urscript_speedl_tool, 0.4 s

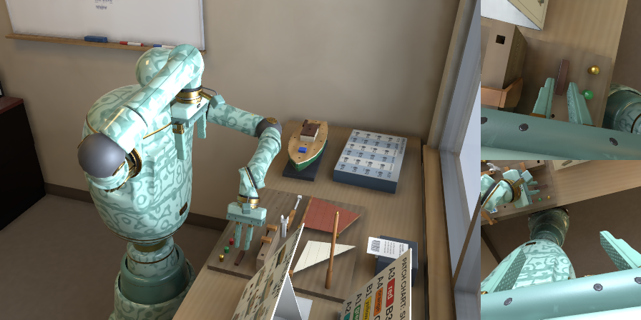R -127 522 985, 0 100 0, -33 0 -94, 110. L -3 898 1034, -15 91 -39, -94 -1 33, 21. Base. Camera 1800, 0 50 87, 100 1 0

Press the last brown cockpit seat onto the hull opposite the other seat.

speedl(in_tool([0.000, 0.000, 0.000, 0.00, 0.00, 0.00]), a=5) # right
rq_move(0) # right
speedl(in_tool([0.001, 0.001, 0.055, -0.02, -0.01, -0.03]), a=5) # left
rq_move(207) # left
set_base([0.000, 0.000, 0.000])
